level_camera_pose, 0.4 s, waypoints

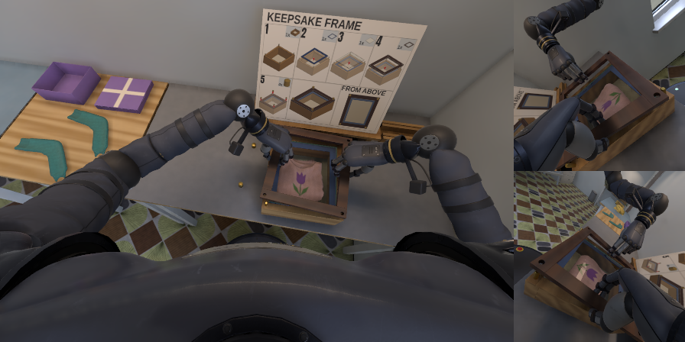R 263 564 246, -3 100 1, -97 -3 24, 22, tips 16 27 124, 24 64 125, 7 64 125, -10 43 55, -22 42 51. L 56 571 296, 0 100 0, -97 0 24, 22, tips 13 -28 124, 23 -64 126, 6 -65 125, -10 -43 56, -22 -42 51. Base. Head 0 66. Camera 1468, 0 91 41, 100 0 0
R566641311497600501403497524022t500500500i500500500m500500500r500500500l500500500 L514643324500600500403500524022t500500500i500500500m500500500r500500500l500500500 B500500500 E500500

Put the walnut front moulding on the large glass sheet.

R566641312495600501402495522008t501521494i498490497m499491496 L514641323498600500402498521007t502476492i498513496m499512495 E501500
